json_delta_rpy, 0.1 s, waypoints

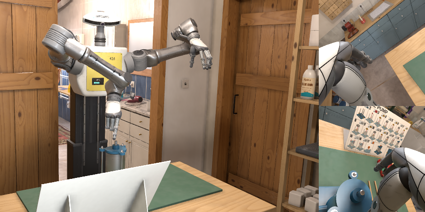R 552 -144 248, 0 0 -100, 84 -54 0, 73, tips 9 -10 133, 17 112 134, 6 47 82, -11 43 71. L 521 341 553, 0 0 -100, -100 0 0, 104, tips 9 10 133, 25 -112 135, 7 -113 135, -11 -113 131. Base. Camera 1878 -829 626, -81 56 -16, 56 83 4

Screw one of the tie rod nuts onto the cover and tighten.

{"right": {"position": {"x": 0.0, "y": -0.5, "z": 12.2}, "rotation": {"roll": -0.2, "pitch": 0.4, "yaw": 0.5}, "grip": 0.61, "thumb": {"thumb_x": 1.0, "thumb_y": 8.0, "thumb_z": 1.0}, "index": {"index_x": -1.0, "index_y": -5.0, "index_z": 1.0}, "middle": {"middle_x": 0.0, "middle_y": -0.1, "middle_z": -0.1}, "ring": {"ring_x": 0.1, "ring_y": -0.2, "ring_z": -0.2}}, "left": {"position": {"x": 0.1, "y": 0.2, "z": 0.0}, "rotation": {"roll": 0.1, "pitch": -0.1, "yaw": 0.0}}, "base": {"forward": 0.1, "left": 0.1, "turn_left": 0.0}}
